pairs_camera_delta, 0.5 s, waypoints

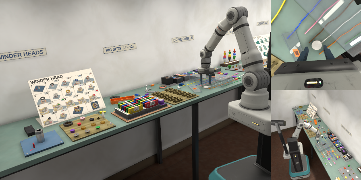R 545 -58 1680, 9 95 29, 99 -6 -9, 53. Base. Camera 509, -8 -95 -28

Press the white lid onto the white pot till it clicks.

position x=+7 y=+30 z=+9 rotation rx=+0.3 ry=+3.5 rz=+1.0 | base forward=+0 left=+0 turn_left=+0.0
